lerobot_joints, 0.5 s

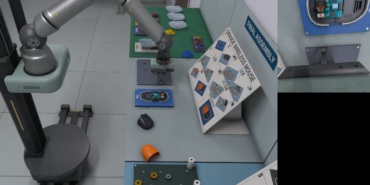R joints -17 52 -28 87 30 48 67, 628 -15 818, 0 0 -100, -100 -2 0, 14. Torso joints 497. Base. Camera 494 -1045 1648, 2 75 -66, 100 0 2
{"j1.pos": -17.1, "j2.pos": 51.9, "j3.pos": -28.2, "j4.pos": 87.3, "j5.pos": 29.8, "j6.pos": 48.4, "j7.pos": 66.7, "grip.pos": 13, "t1.pos": 497.2, "forward.pos": 0.0, "left.pos": 0.0, "turn_left.pos": 0.0}

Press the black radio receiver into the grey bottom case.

{"j1.pos": -17.7, "j2.pos": 50.1, "j3.pos": -28.6, "j4.pos": 89.1, "j5.pos": 29.4, "j6.pos": 48.4, "j7.pos": 66.7, "grip.pos": 11, "t1.pos": 497.1, "forward.pos": 0.0, "left.pos": 0.1, "turn_left.pos": 0.0}
